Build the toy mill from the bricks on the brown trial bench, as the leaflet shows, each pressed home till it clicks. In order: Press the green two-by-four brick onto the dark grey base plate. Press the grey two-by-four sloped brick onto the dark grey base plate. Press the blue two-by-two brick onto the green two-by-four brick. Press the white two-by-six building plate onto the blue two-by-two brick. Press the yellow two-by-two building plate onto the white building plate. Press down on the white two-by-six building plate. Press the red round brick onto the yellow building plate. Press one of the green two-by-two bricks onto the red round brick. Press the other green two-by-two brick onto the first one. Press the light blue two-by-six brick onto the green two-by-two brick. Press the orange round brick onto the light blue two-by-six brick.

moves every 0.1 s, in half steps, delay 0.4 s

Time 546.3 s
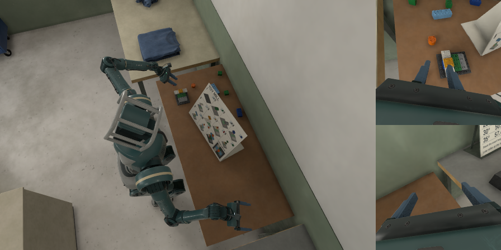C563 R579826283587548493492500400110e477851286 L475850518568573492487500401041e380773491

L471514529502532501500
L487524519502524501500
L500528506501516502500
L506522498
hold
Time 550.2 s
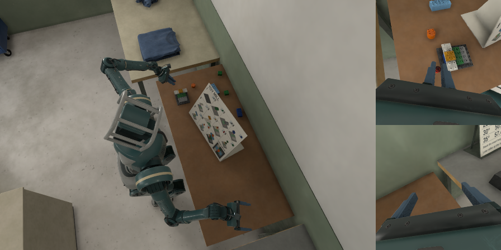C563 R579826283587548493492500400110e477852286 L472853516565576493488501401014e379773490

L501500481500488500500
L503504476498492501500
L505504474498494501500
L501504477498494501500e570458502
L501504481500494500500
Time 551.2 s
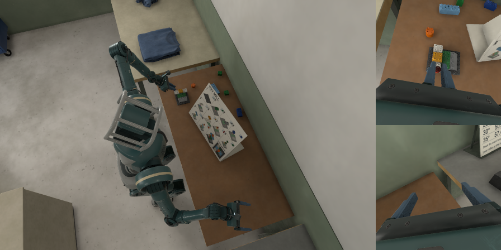C563 R579826283587548493492500400110e477851286 L474851503564576512519500402014e405742491

L500512492500498500500
hold
hold
hold
L520500504
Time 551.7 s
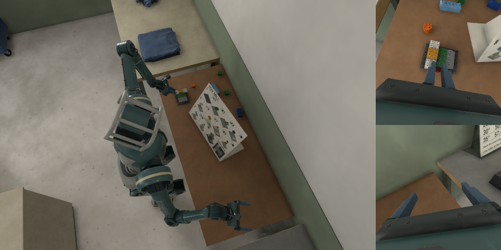C563 R579826283587548493492500400110e477851286 L474854499564575516525500403014e414742493

L540504507502500499500
L537516506
L520526504502500499500
L507520502
hold
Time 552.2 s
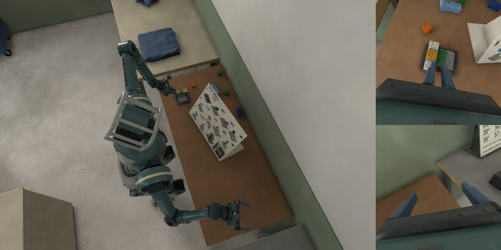C563 R579826283587548493492500400110e477851286 L477854499564575517525500403014e415742493

hold
hold
hold
L500502500
L502506499
hold
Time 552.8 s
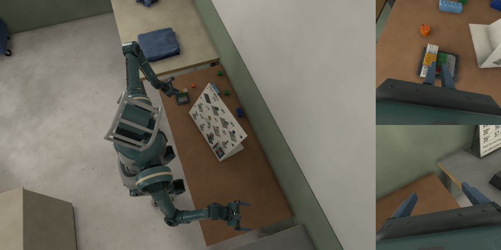C563 R579826283587548493492500400110e477851286 L481858499564575517525501403014e420747496

L504504501
L502500499
L498502501
L496504501
L498508501
L498512501
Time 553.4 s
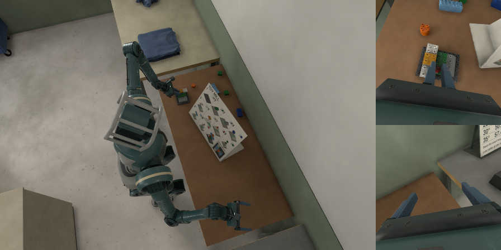C563 R579826283587548493492500400110e477851286 L482859500564575517525501403014e420748497

L498514501
hold
hold
L498506501
L498504501
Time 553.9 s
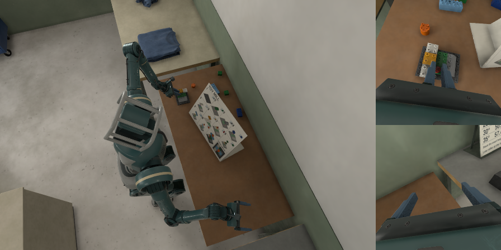C563 R579826283587548493492500400110e477851286 L481860500564574518525501403015e420749497

hold
hold
L498500501501500502511
hold
L500498500
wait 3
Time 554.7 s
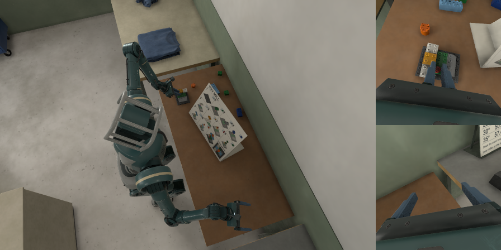C563 R579826283587548493492500400110e477851286 L481860500564575518525502403019e420749497

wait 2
L500484500
L500464500500500500507
L504444501
L509434502500500500517
L516430504
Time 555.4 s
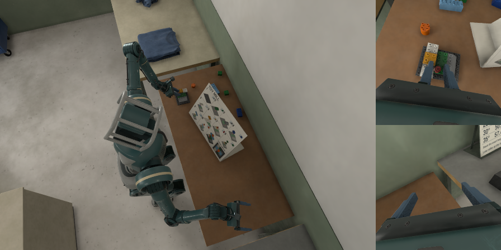C563 R579826283587548493492500400110e477851286 L481859500564575518525502403025e420748497

L521432506500500500513
L521446506
L514462506
L507482504
hold
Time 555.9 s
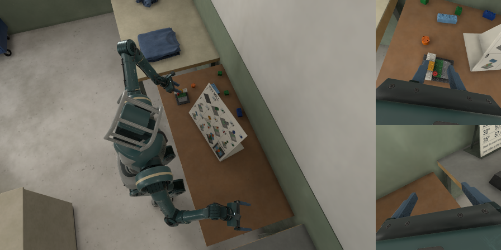C563 R579826283587548493492500400110e477851286 L483844500564575518525502403051e417736489

hold
hold
B500501500
B500505500
B500510500
B500516500
